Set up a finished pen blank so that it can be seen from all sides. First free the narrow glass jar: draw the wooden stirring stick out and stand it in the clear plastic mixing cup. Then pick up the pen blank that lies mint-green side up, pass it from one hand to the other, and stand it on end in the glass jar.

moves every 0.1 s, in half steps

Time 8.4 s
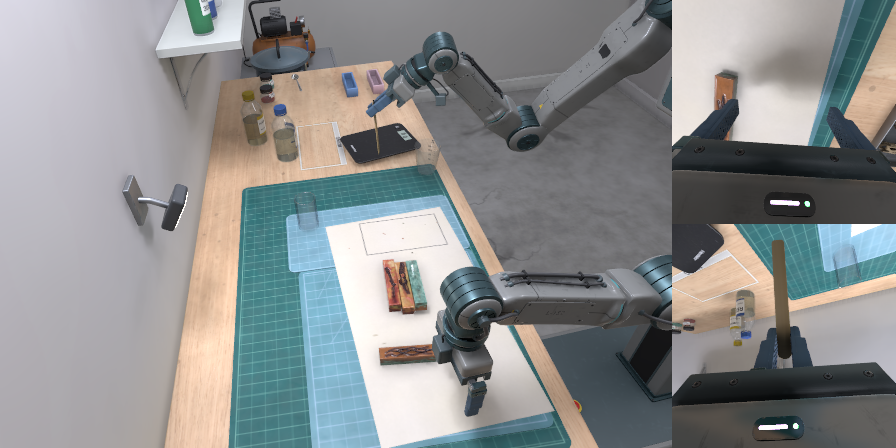C541 R513640517428568516478499403015e613665526 L538686357500600500520500402110e624654375

R627508594499526490500
R626508593499526490500
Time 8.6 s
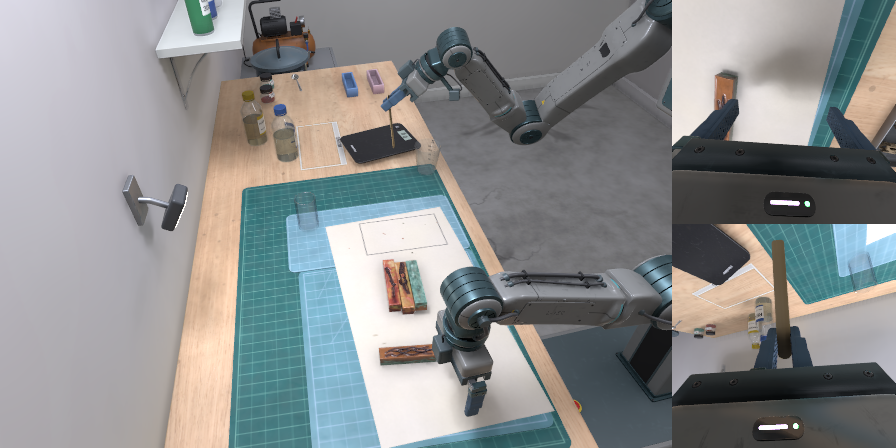C541 R523641524431569520471499404015e619666535 L538686357500600500520500402110e624654375

R622514591498524492500
R614520588500524493500
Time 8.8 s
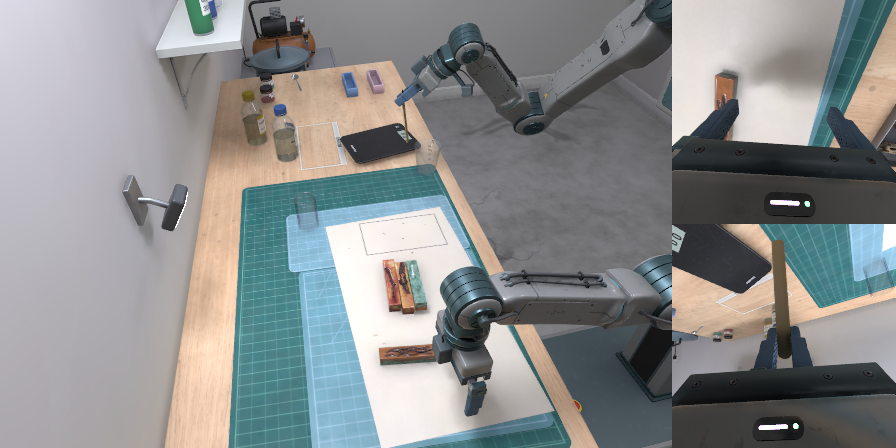C541 R532642531434571524465499406015e624666546 L538686357500600500520500402110e624654375

R594526575499518494500
R572526558500514496500
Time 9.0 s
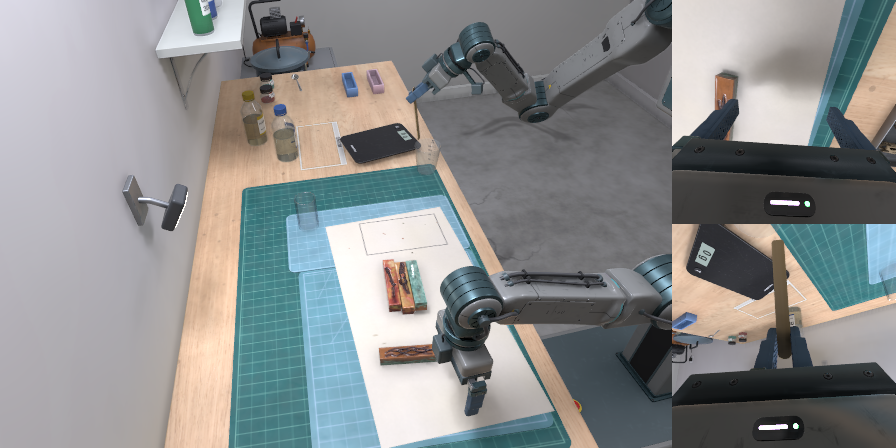C541 R540644537436572528460500408015e631663557 L538686357500600500520500402110e624654375

R544518535
hold
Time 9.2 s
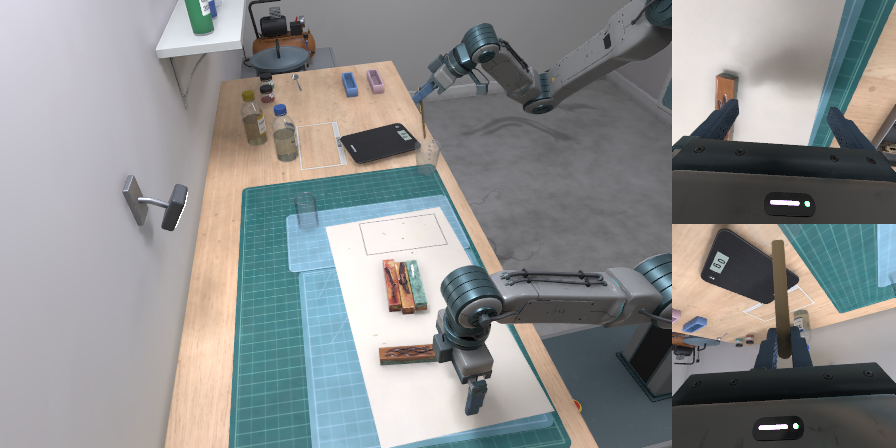C541 R543646540437572529458500409015e636661565 L539686357500600500520500402110e624654375

hold
hold
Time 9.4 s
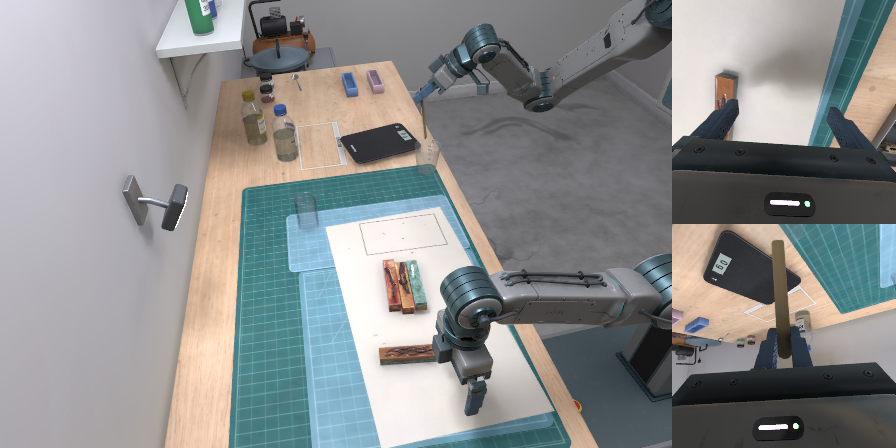C541 R543646540438572530457500410015e637660566 L538686357500600500520500402110e624654375

hold
hold
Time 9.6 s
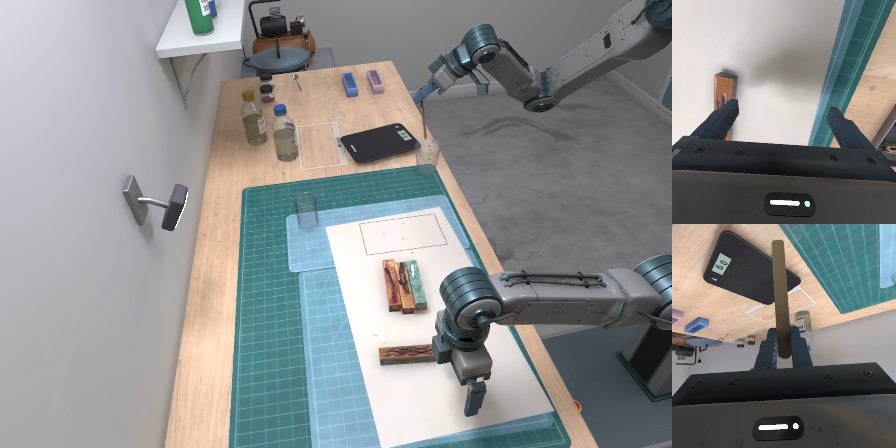C541 R543646540438572530457500410015e637660566 L538686357500600500520500402110e624654375

R501520503
R498546503
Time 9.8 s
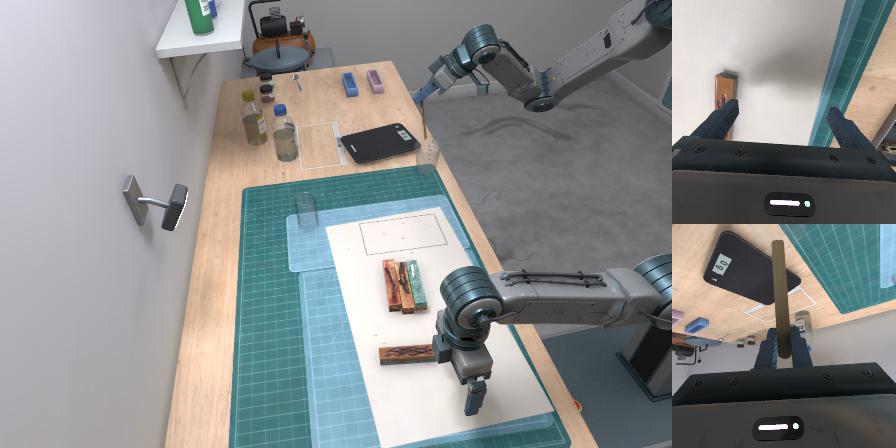C541 R543647541438572530457500410015e637660566 L538686357500600500520500402110e624654375

R492578505
R488598507
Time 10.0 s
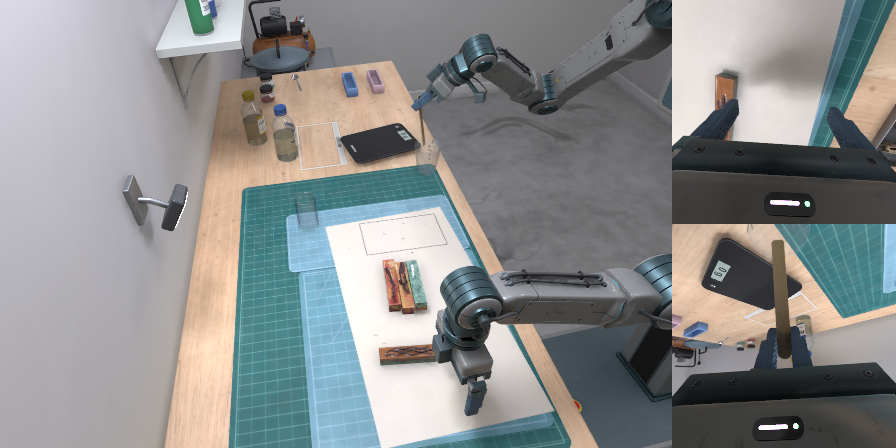C541 R542654541438572530457500410015e640662566 L538686357500600500520500402110e624654375

R488602507
R491596506
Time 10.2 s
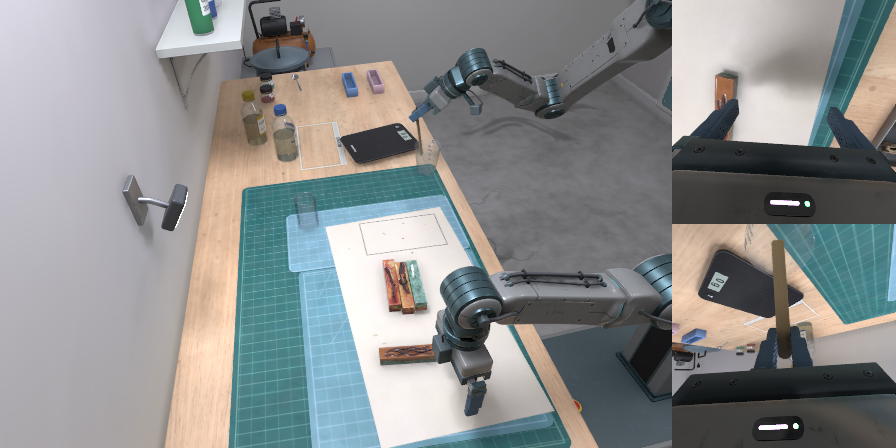C541 R541662542438572529457500410015e644665564 L538686357500600500520500402110e624654375

R495574504
R499554502500500500520
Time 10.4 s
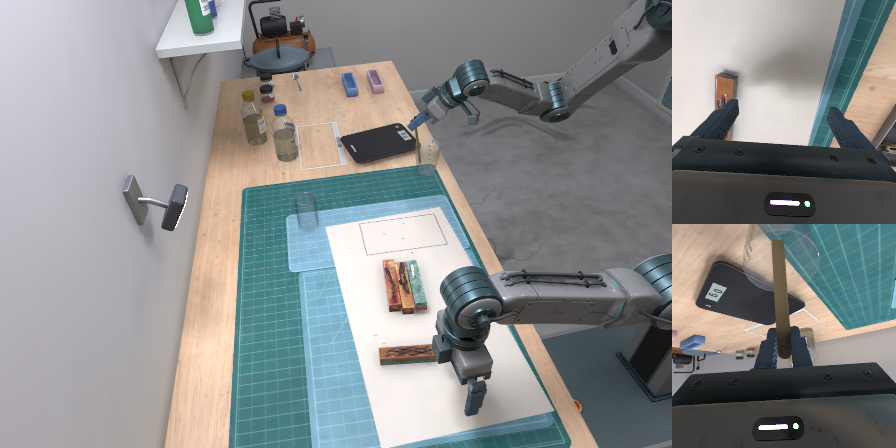C541 R540669542438572529457500410015e648667562 L538686357500600500520500402110e624654375

R501530498
hold
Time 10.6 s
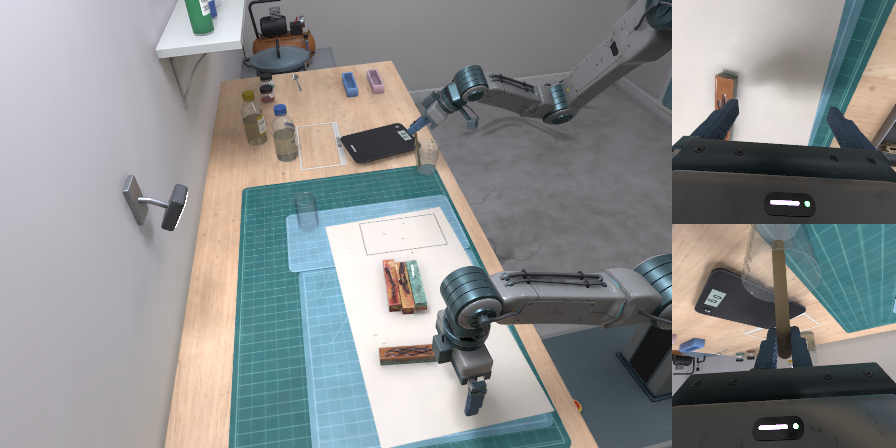C541 R540671542438572530457500410015e649668561 L538686357500600500520500402110e624654375

hold
hold
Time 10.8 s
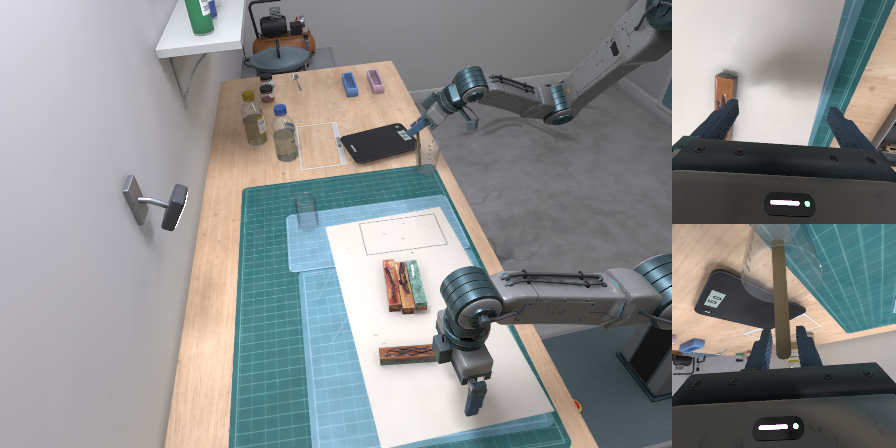C541 R540671542438572530457500410035e649669561 L538686357500600500520500402110e624654375

R503498499
R503498499
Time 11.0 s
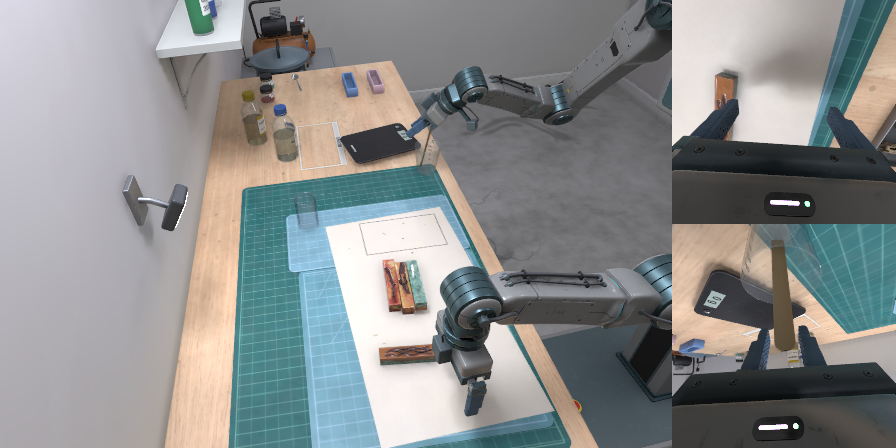C541 R540672542438573530457500410035e649669561 L538686357500600500520500402110e624654375

hold
hold
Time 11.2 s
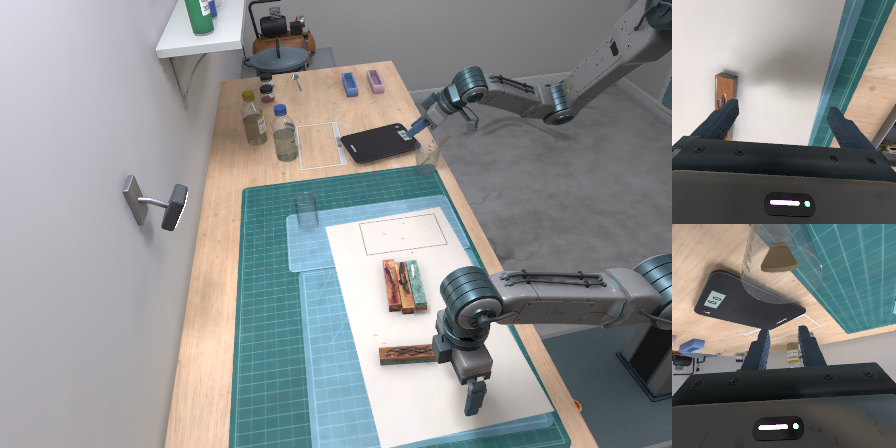C541 R540672542438573530457500410035e649669561 L538686357500600500520500402110e624654375

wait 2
R502496497
hold
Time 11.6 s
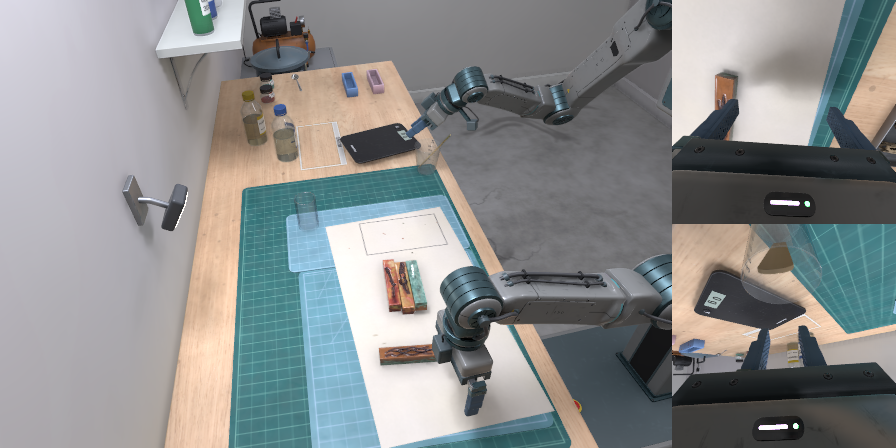C541 R540672542438573530457500410035e649669561 L538686357500600500520500402110e624654375

hold
hold
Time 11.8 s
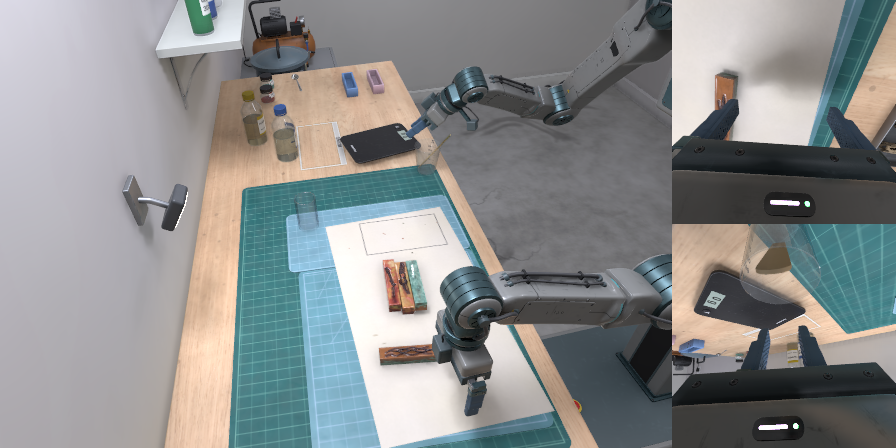C541 R540672542438573530457500410035e649669561 L538686357500600500520500402110e624654375

hold
R508480495 L501496506502508501460
R514460493 L499496516502516501460
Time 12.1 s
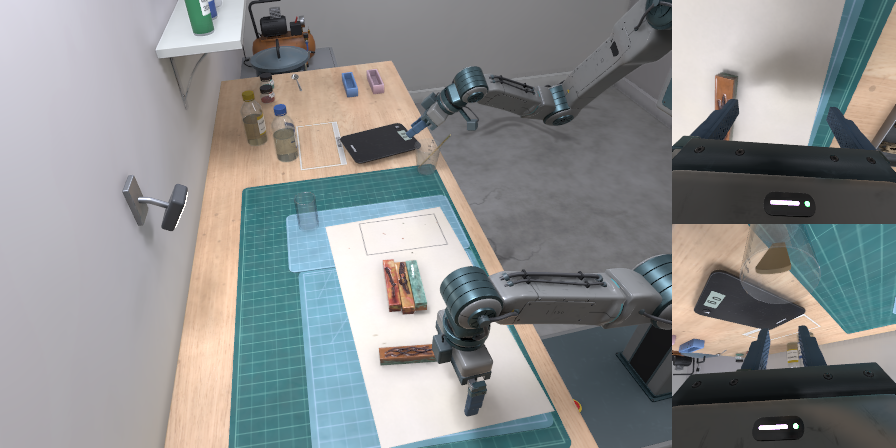C541 R540671542438573530457500410035e649669561 L538686357500600500519500402110e624654375

R520430487 L498496529501528503460
R521410478496500500520 L497496538501536503460
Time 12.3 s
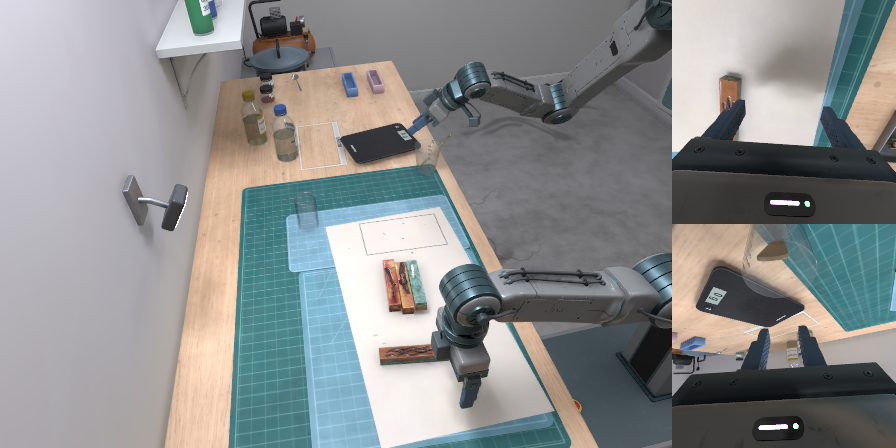C541 R542667541438573529457500410035e648668562 L538686359500600500513500401083e624654376

R503410454486502496500 L495494544501542503460
R479426429476504489500 L493494548502546504470
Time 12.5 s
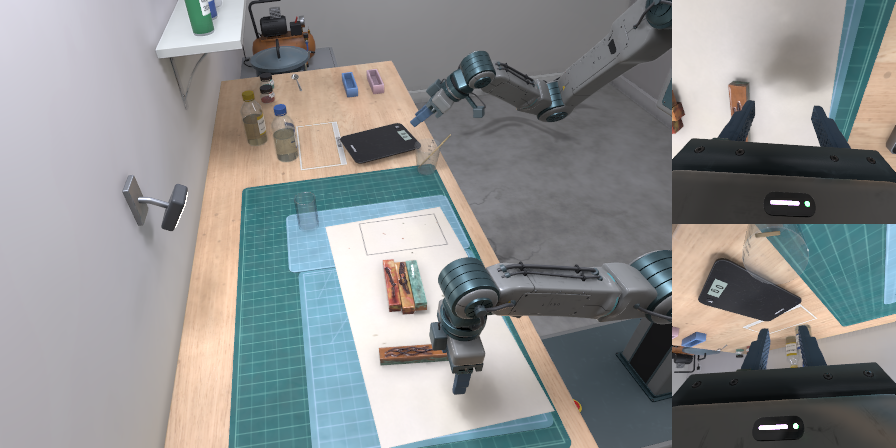C541 R543662540438573529457499410035e644666562 L538686362499600500505501400070e624654378

R452448405467506486500 L491494551502550504500
R436462392463508483500 L491496551502550504500
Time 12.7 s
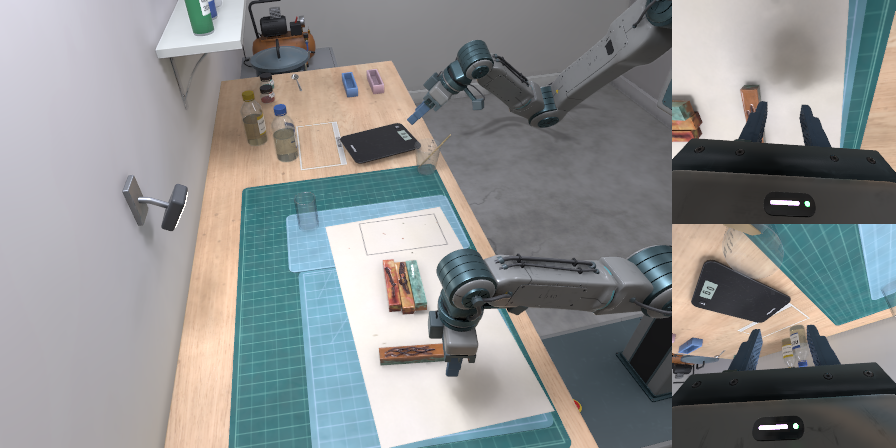C541 R540655533441578523456493411055e635668554 L537685367498600501489501401040e624655381

R430470388461508482500 L491496551502550504500
R428472387460508481500 L492494552502550504500
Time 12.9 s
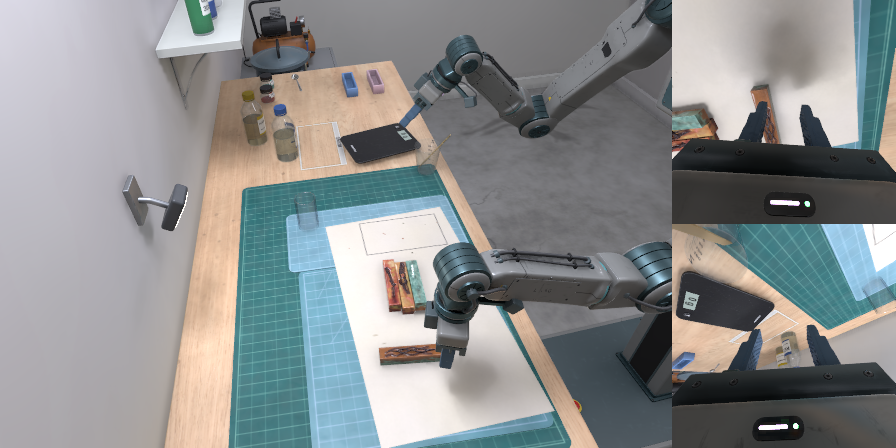C541 R534653524446582516453485413055e626668543 L536685371498600502476502403040e623655384

R430474388459508483500 L494494553502550504500
R432472387459508483500 L496492554502550504500
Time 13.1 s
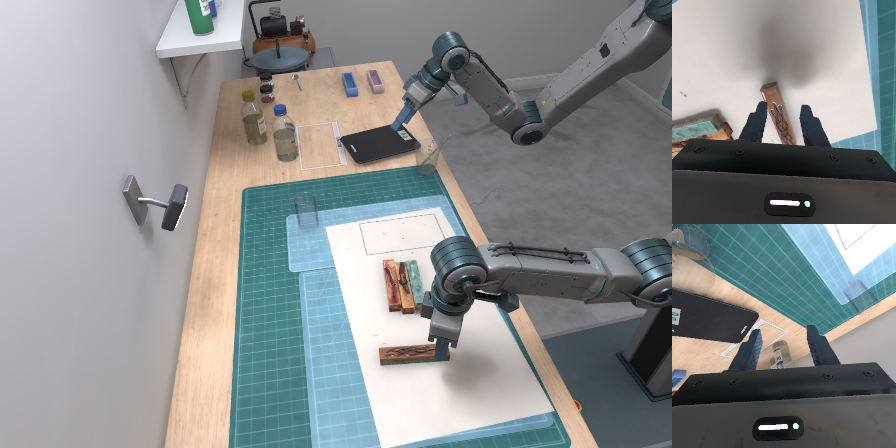C541 R528651515450586507450478416055e617666533 L535685375497600503463502407040e623655386

R438472386459508483500 L494494553501550503500
R443472385459508483500 L494494553502550504500
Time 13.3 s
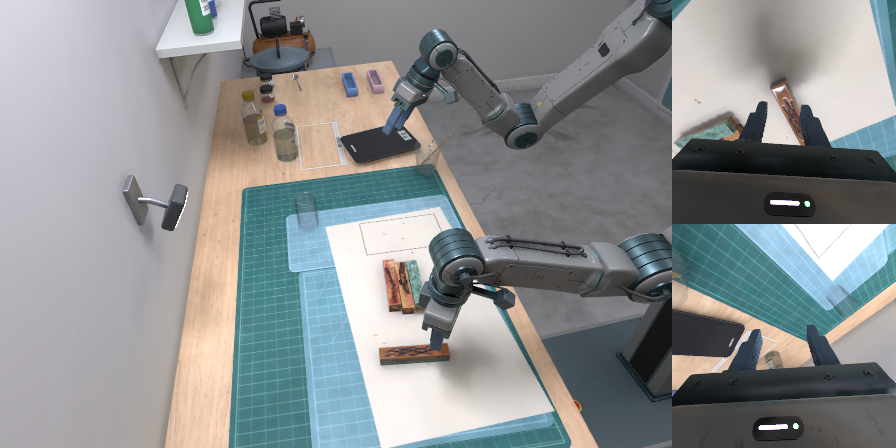C541 R522650507454589499447472420055e610663525 L535684379497600504450502413040e623654389

R452470383459508483500 L492494552502550504500
R460470381459508483500 L494494553502550504500
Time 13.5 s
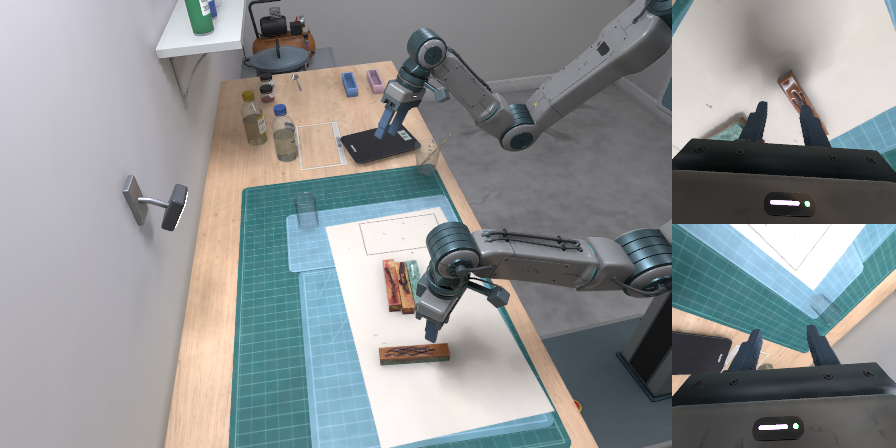C541 R518648498459590490444466425055e605660518 L534684384496600505439502421040e623654391

R468468380459508483500 L494494553502550504500
R477466378459506483500 L495494552501550503500
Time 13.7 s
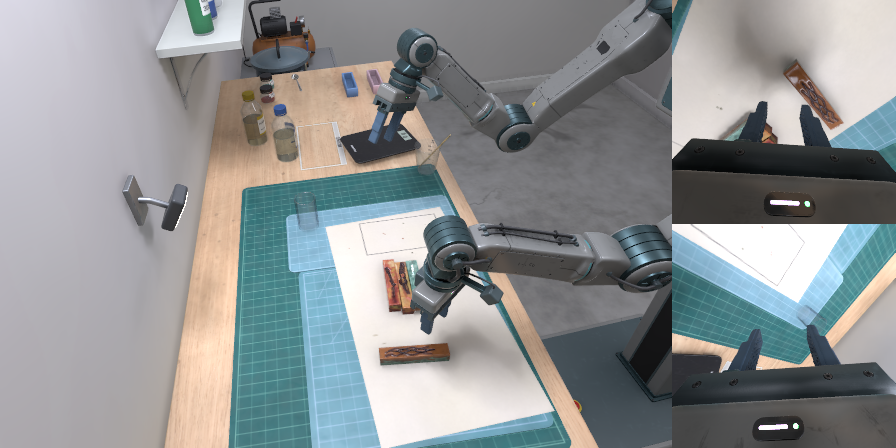C541 R515646488463591480440460430055e601656513 L533684388496600506429502430040e622654394

R485466376457506482500 L494494553502550504500
R490464375457506482500 L494494553502550504500
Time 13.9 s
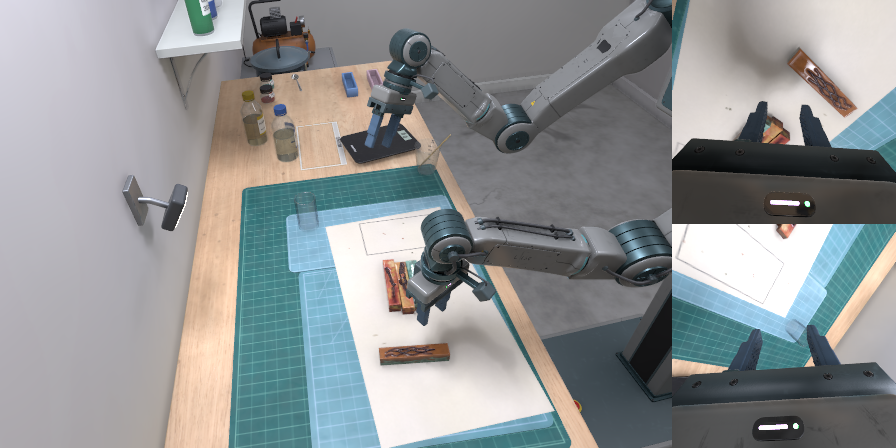C541 R513643479467590471437456436055e598653508 L532684392496600507420501441040e622653396

R497464372457508482500 L494494553503550502500
R501464372459508483500 L494492553502550504500
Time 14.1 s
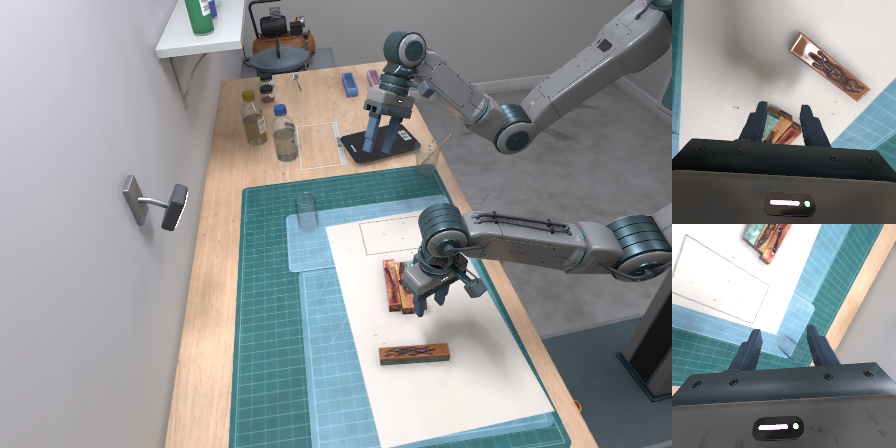C541 R512641469471587461433452443055e596651503 L532684396497600508412501452040e621652399

R504462372459508483500 L495492552502550504500
R506462373459508483500 L494494553502550504500
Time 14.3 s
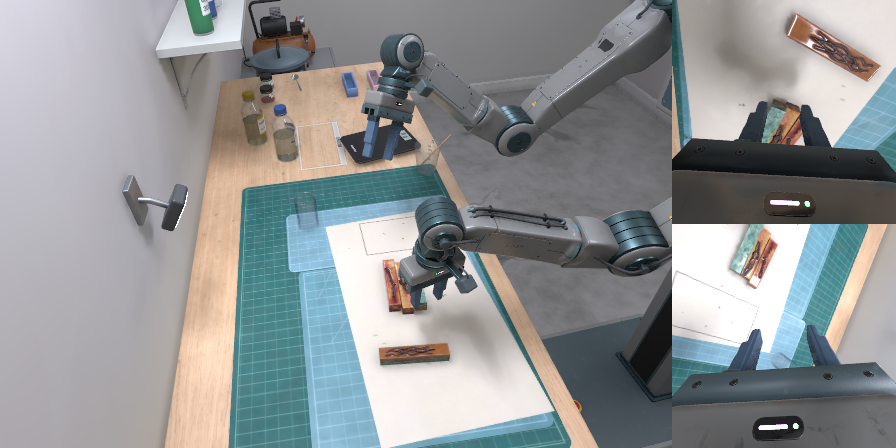C541 R512638459474584452430449450055e595650498 L531683401497600509406500465040e621651401

R507462378459508483500 L495498552501548503500
R507464386462506485500 L495502549501544503500
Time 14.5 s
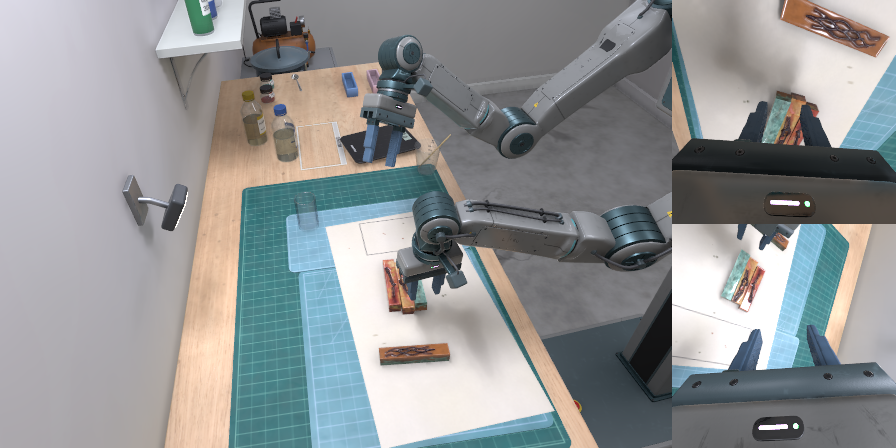C541 R512635449476579443426447458055e595648494 L530683405497599510403500478040e620650403

R507470404468506487500 L496512540501536503500
R506474425475504491500 L498520529502528501500
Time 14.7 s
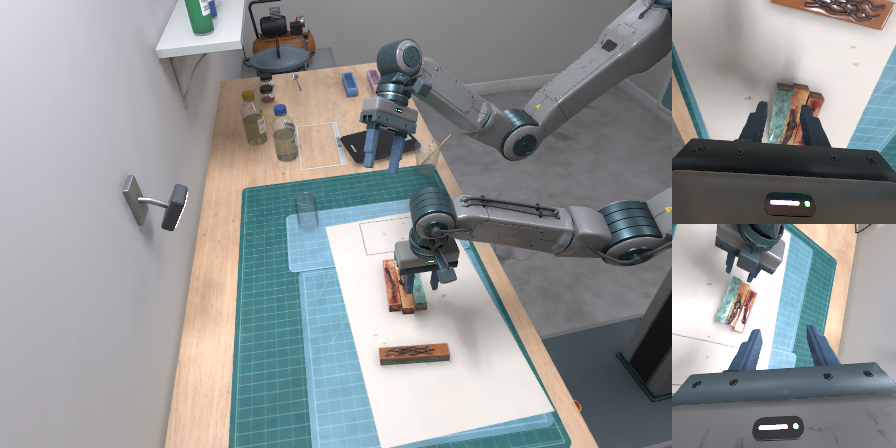C541 R512633441478574436424447464055e595647490 L530684408498599510401499489040e620649405

R504484453 L499518516502518501500
R504490476 L502510508
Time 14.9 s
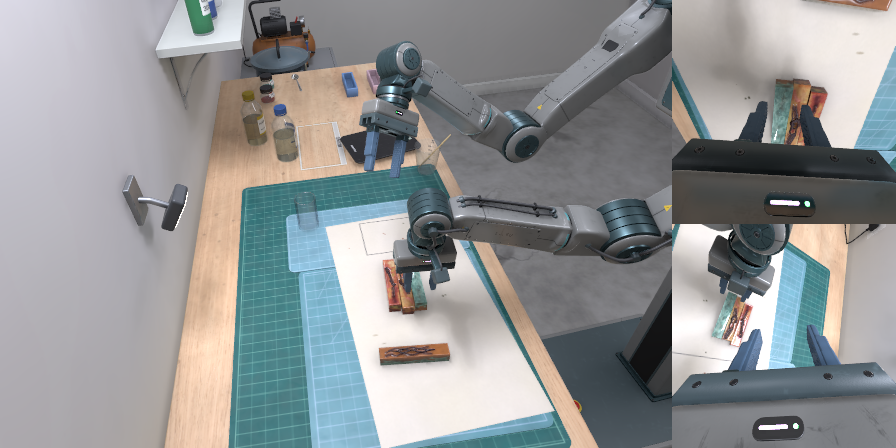C541 R512632436479571433422446468055e595647488 L530686410499599511400499495040e620649406

hold
R504496498498500499500
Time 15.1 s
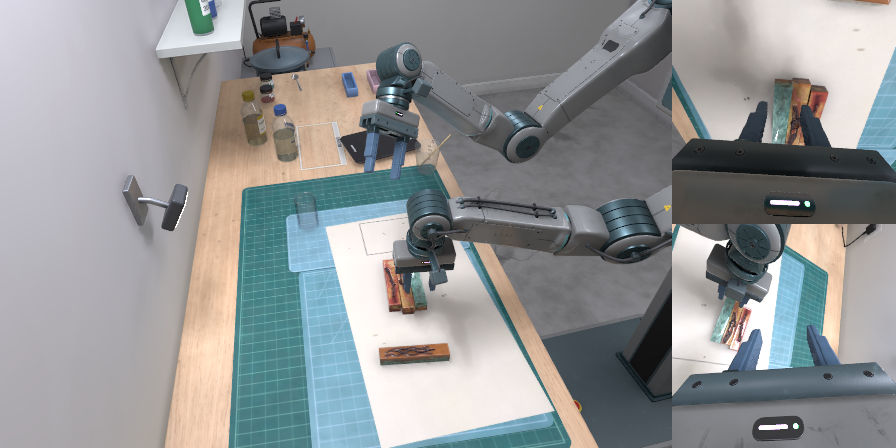C541 R512631435479570432422446468055e595647487 L530686410499599511400499496040e620649406

hold
hold
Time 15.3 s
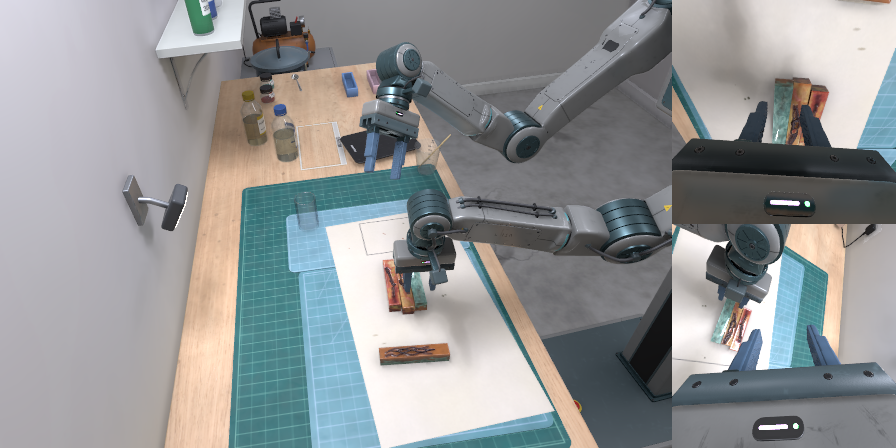C541 R513631435480570432422446468055e595647487 L530686411498599511400499497040e620649406

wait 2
L504496498
L506494499
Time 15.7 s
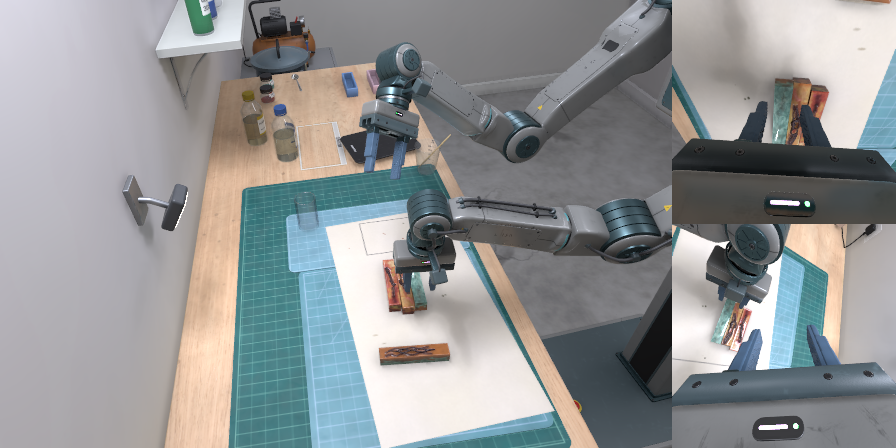C541 R512631435480570432422447468055e595647487 L530686411498599511400499496040e620649406

hold
hold
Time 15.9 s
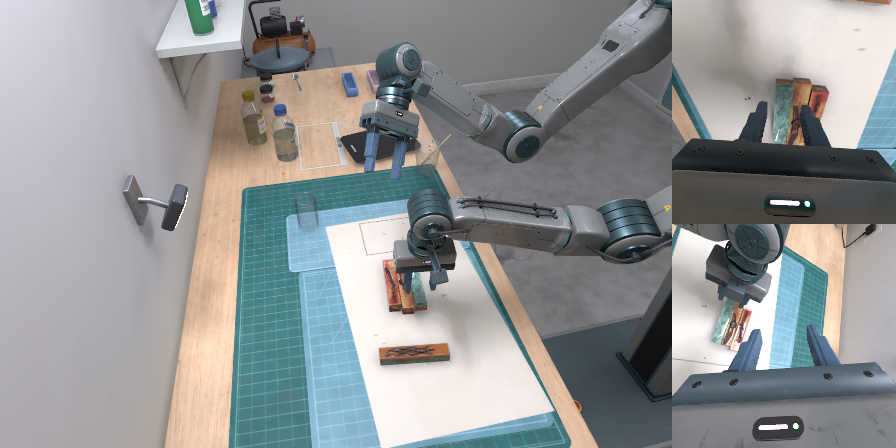C541 R512631435480570432422447468055e595647487 L530686410498599511400499496040e620649406

hold
hold
L504510498
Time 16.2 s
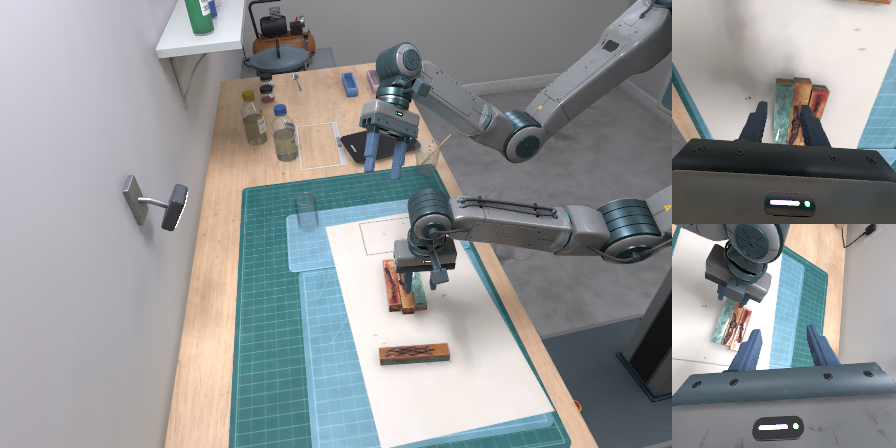C541 R513631435480570432422446468055e595647487 L530686410498599511400499496040e620649406

L504524498
L504534498501500498500
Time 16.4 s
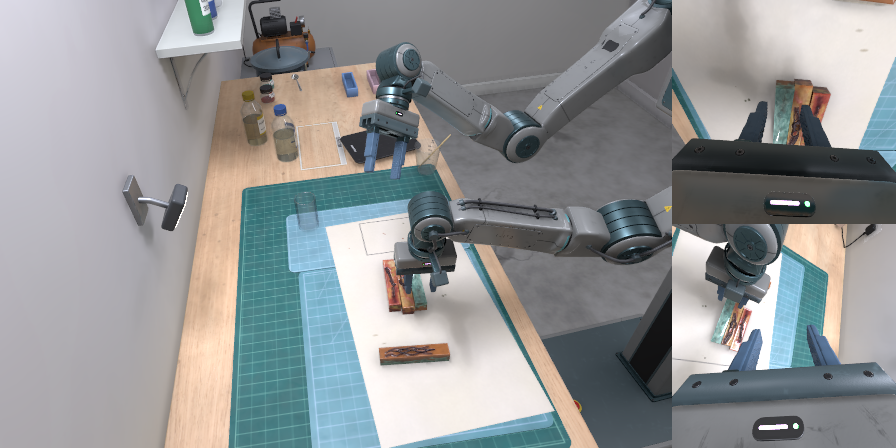C541 R513631435480570432422446468055e595647487 L530688410499599511400499496040e620649406

L504536498
L503534499
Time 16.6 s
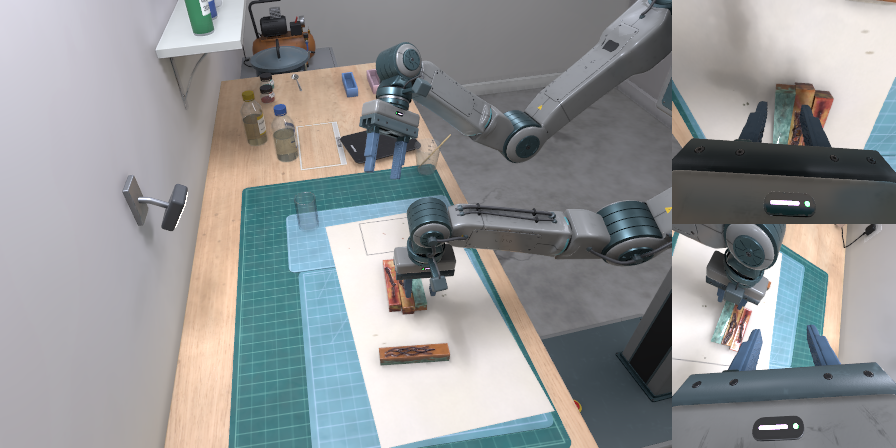C541 R513631435480570432422447468055e595647487 L530691410499599512400500496040e621650405

L503528499
L503518499
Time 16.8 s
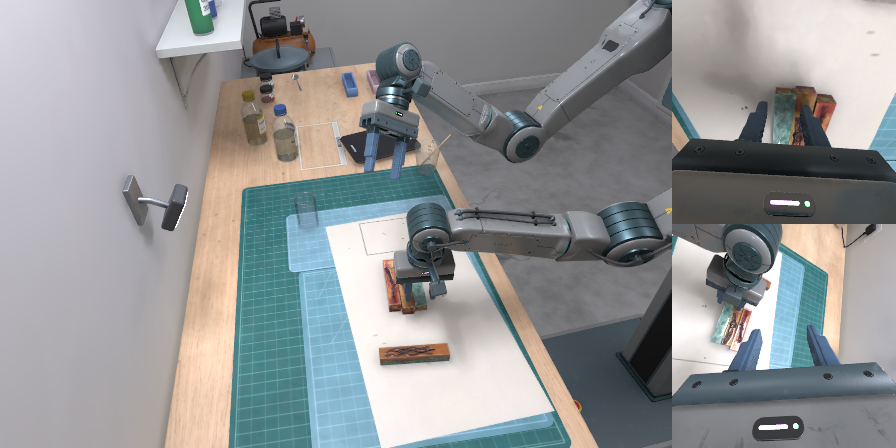C541 R512631435480570432422447468055e595647487 L530694410499599512400500496040e621650405

hold
hold
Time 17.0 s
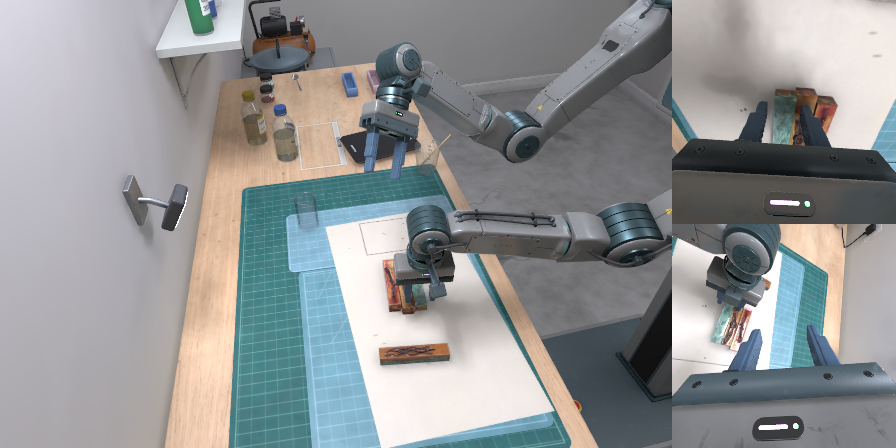C541 R513631435480570432422447468055e595647487 L530695410499599512400500496040e621650405

L503498499500500500460
hold
hold
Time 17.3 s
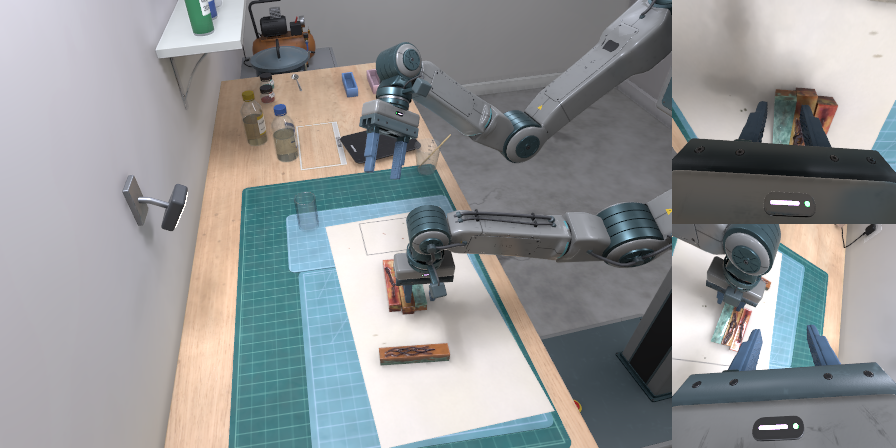C541 R513631435480570432422446468055e595647487 L530695410499599512400500496040e621650405

hold
hold
